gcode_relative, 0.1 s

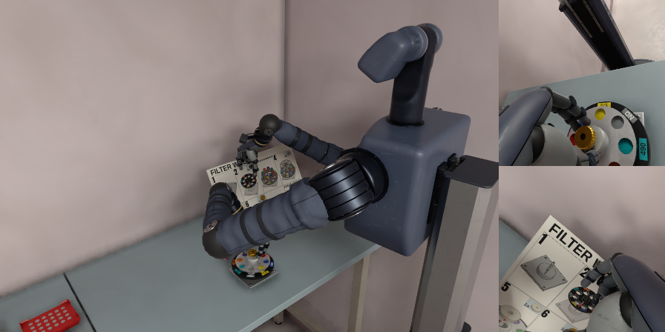R 630 -80 267, -1 0 -100, 100 -8 -1, 40, tips 15 9 124, 15 84 125, 7 43 74, -10 40 66, -22 39 59. L 453 91 87, 0 0 -100, 90 43 0, 32, tips 16 -24 125, 24 -71 126, 6 -71 126, -10 -40 59, -21 -40 53. Camera -285 845 891, 63 -65 -42, -72 -69 -3

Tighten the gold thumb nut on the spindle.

T1 G91 G1 X0.0 Y0.0 Z0.0 A0.0 B0.0 C0.0 S39.7
T2 G91 G1 X-0.4 Y0.3 Z0.0 A0.0 B0.0 C5.9 S32.5
T2 M100 (ring) 0.6 0.1 1.9
